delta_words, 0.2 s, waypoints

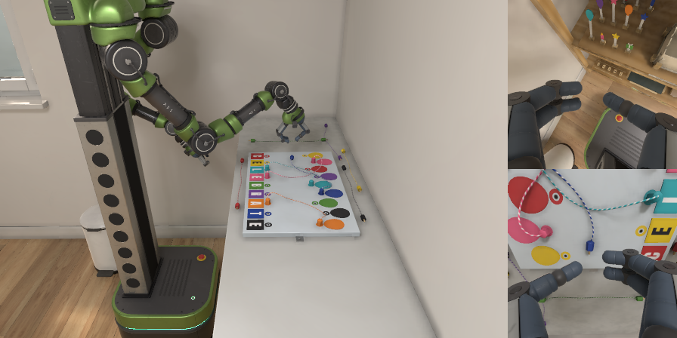R 141 659 1379, -2 100 6, -100 -1 -8, 24, tips 0 -21 129, 12 20 130, -12 21 130. L -248 845 1576, 46 78 42, 38 25 -89, 25, tips 0 22 129, 12 -20 130, -12 -21 130. Base. Camera 1629, -1 50 87, 100 3 0

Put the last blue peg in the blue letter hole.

R left 1 away 4 tipaway 0 open 1i500500500m500500501 L down 1 away 4 tipaway 0 open 1t500500500m500500500 B500502500
